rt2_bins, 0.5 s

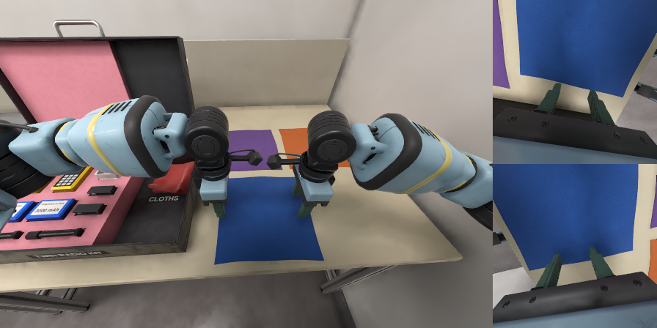R 449 -140 47, 0 1 -100, 100 3 0, 52. L 446 64 56, 0 0 -100, -100 -4 0, 52. Base. Head 0 45. Camera 218 0 422, 71 0 -71, 0 -100 0

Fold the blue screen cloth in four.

0 129 115 121 127 128 128 135 128 125 117 128 128 128 135 128 128 128 128 128
